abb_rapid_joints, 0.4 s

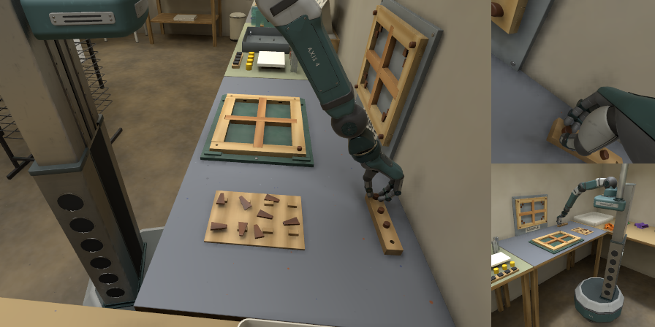R joints 24 95 51 -3 0, 685 -262 835, 0 0 -100, 91 -40 0, 11, tips 15 34 124, 24 61 125, 6 59 125. Torso joints 898. Base. Camera 255 -753 1366, 14 78 -62, 99 -17 1
MoveAbsJ [24.0,94.7,51.3,-3.0,-0.2], vmax, fine, tool0;
g_MoveTo 10.8;
Set_thumb [15.5,34.0,123.8];
Set_index [23.6,60.8,125.0];
Set_middle [6.2,58.9,125.1];
Set_torso [897.5];
Set_base [0.0,0.0,0.0];

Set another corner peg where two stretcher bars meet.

MoveAbsJ [24.0,92.9,53.5,-3.4,-0.2], vmax, fine, tool0;
g_MoveTo 0.0;
Set_thumb [15.8,40.9,121.7];
Set_index [23.1,56.1,124.0];
Set_middle [6.3,57.6,123.8];
